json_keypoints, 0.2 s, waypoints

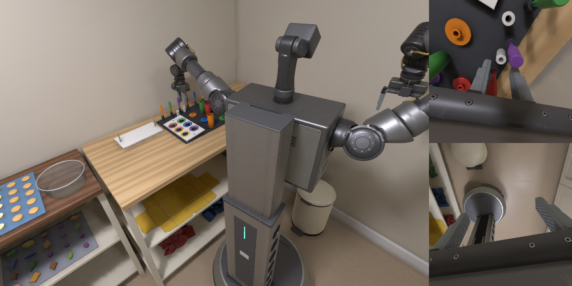R 427 -310 272, 0 0 -100, 0 -100 0, 110. L 296 794 90, 0 -1 -100, -8 100 -1, 32. Base. Camera -635 -289 754, 60 54 -59, 63 -77 -7
{"right": {"points": [426.8, -309.5, 391.6, 426.8, -244.5, 271.6, 426.8, -374.5, 271.6]}, "left": {"points": [297.1, 795.4, 209.7, 294.4, 820.4, 89.5, 298.6, 768.6, 89.9]}, "base": [0.0, 0.0, 0.000]}

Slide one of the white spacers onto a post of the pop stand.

{"right": {"points": [426.8, -309.9, 391.5, 426.8, -244.9, 271.5, 426.8, -374.9, 271.5]}, "left": {"points": [296.7, 795.2, 193.4, 294.5, 820.6, 73.3, 298.6, 768.7, 73.5]}}
